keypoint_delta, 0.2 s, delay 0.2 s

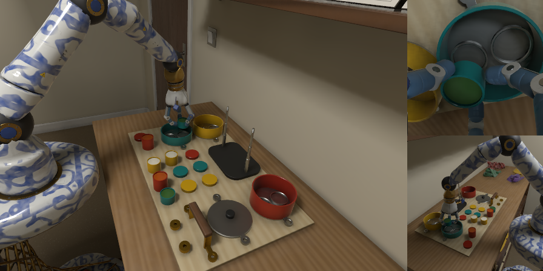R -71 501 870, 9 99 7, -89 5 45, 40, tips 0 -32 147, 18 10 143, -27 17 146. Base. Camera 589, 3 54 84, 100 -5 0

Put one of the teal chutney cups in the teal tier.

R501525500486501506513500493t500509497i500500500m508489496 B500500500
